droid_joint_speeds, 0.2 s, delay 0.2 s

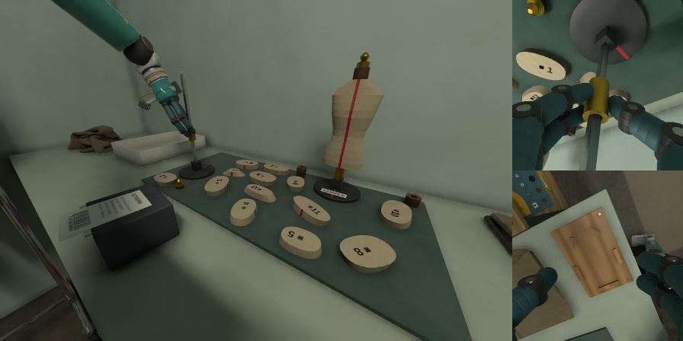R joints 109 105 -82 114 -69 95 38, 363 -398 1091, 0 0 -100, -100 8 0, 72, tips 0 -46 146, 12 44 146, -12 44 146. L joints 35 120 -65 82 -20 54 13, 338 627 954, 34 -28 -90, 50 86 -8, 11, tips 0 16 145, 12 -11 147, -12 -13 146. Torso joints 469. Base. Head 52 24. Camera 165 72 1054, 57 72 -40, 78 -62 0

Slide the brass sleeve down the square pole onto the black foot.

[0.00, 0.00, 0.00, 0.00, 0.00, 0.00, 0.00, 0.42, 0.000, 0.000, 0.000, 0.000, 0.000, 0.000, 0.000, 0.000, 0.000, -0.07, -0.23, -0.07, -0.08, 0.02, -0.19, -0.13, 1.00, 0.000, 0.000, 0.000, 0.000, 0.000, 0.000, 0.000, 0.000, 0.000, 0.000, 0.000, 0.000, 0.00, 0.00, 0.00]
